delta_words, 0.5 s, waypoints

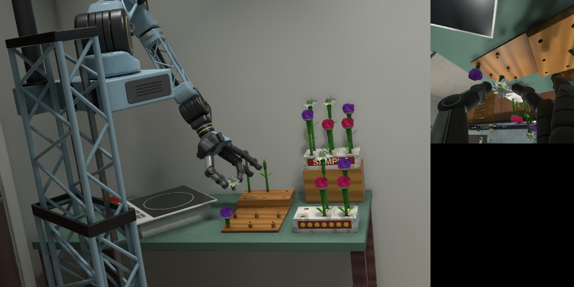R -14 522 1807, 35 85 -39, 78 -3 63, 42, tips 0 -34 176, 30 105 171, 0 31 178, -30 105 171. Camera 666, -3 21 98, 99 13 0

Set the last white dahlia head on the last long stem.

R right 8 up 42 away 24 ccw 35 close 15t500504499i500500500m500495499r500501500
